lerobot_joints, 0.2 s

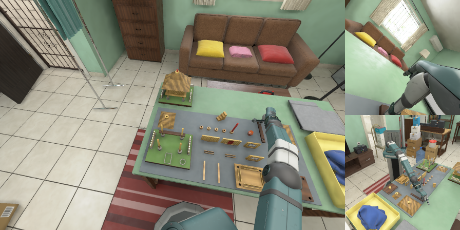R joints -38 87 32 -1 0, 728 547 54, 34 27 -90, 71 56 44, 70, tips 15 -12 123, 16 102 125, 6 44 74. Torso joints 655. Base. Head 71 54. Camera -37 242 803, 19 55 -81, 95 -32 0
{"j1.pos": -38.3, "j2.pos": 86.6, "j3.pos": 31.7, "j4.pos": -1.1, "j5.pos": -0.1, "grip.pos": 73, "thumb_x.pos": 15.3, "thumb_y.pos": -12.3, "thumb_z.pos": 123.0, "index_x.pos": 15.7, "index_y.pos": 101.6, "index_z.pos": 125.1, "middle_x.pos": 6.5, "middle_y.pos": 43.7, "middle_z.pos": 74.1, "t1.pos": 655.0, "forward.pos": 0.0, "left.pos": 0.0, "turn_left.pos": 0.0, "pan.pos": 71.5, "tilt.pos": 54.4}

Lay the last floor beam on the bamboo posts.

{"j1.pos": -38.3, "j2.pos": 87.3, "j3.pos": 31.0, "j4.pos": -1.0, "j5.pos": -0.1, "grip.pos": 72, "thumb_x.pos": 15.8, "thumb_y.pos": -12.3, "thumb_z.pos": 122.8, "index_x.pos": 15.8, "index_y.pos": 105.8, "index_z.pos": 123.1, "middle_x.pos": 6.5, "middle_y.pos": 43.1, "middle_z.pos": 73.5, "t1.pos": 654.8, "forward.pos": 0.0, "left.pos": 0.0, "turn_left.pos": 0.0, "pan.pos": 71.5, "tilt.pos": 54.4}
